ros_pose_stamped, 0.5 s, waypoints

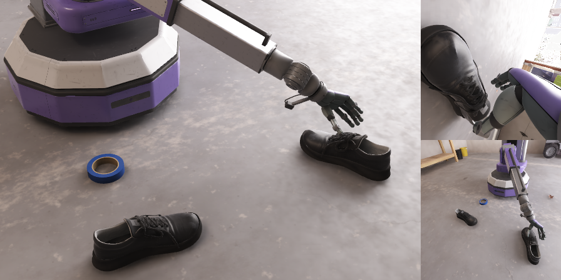R 780 501 114, 80 12 -59, -34 90 -28, 92, tips 15 -5 123, 21 101 120, 4 103 123, -12 104 119, -28 100 99. Camera 1716 -549 1109, -68 41 -61, 52 86 0
pose: {position: {x: 0.7802, y: 0.5013, z: 0.1142}, orientation: {x: -0.222, y: 0.864, z: -0.044, w: 0.450}}
gripper: {position: 0.0917}
thumb: {thumb_x: 0.0149, thumb_y: -0.0047, thumb_z: 0.1227}
index: {index_x: 0.0212, index_y: 0.1006, index_z: 0.1199}
middle: {middle_x: 0.0040, middle_y: 0.1035, middle_z: 0.1229}
ring: {ring_x: -0.0125, ring_y: 0.1039, ring_z: 0.1195}
little: {little_x: -0.0284, little_y: 0.1004, little_z: 0.0991}

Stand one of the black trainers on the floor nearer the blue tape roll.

pose: {position: {x: 0.7865, y: 0.5027, z: 0.0544}, orientation: {x: -0.222, y: 0.863, z: -0.044, w: 0.451}}
gripper: {position: 0.0931}
thumb: {thumb_x: 0.0149, thumb_y: -0.0077, thumb_z: 0.1215}
index: {index_x: 0.0212, index_y: 0.1024, index_z: 0.1196}
middle: {middle_x: 0.0040, middle_y: 0.1028, middle_z: 0.1229}
ring: {ring_x: -0.0125, ring_y: 0.1034, ring_z: 0.1195}
little: {little_x: -0.0284, little_y: 0.1005, little_z: 0.0994}
